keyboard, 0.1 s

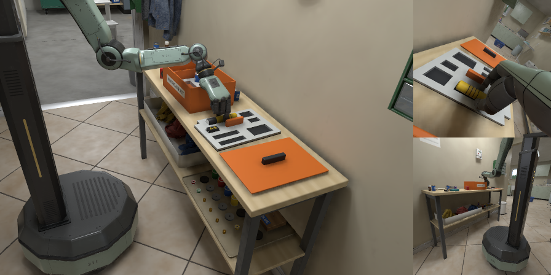R 102 638 1135, 14 99 -3, 47 -9 -88, 14, tips 20 34 148, 21 79 150, 8 54 76, -14 51 68. Base. Camera 1471, 3 55 83, 100 -6 0

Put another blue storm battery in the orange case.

> z6 index -1 0 0
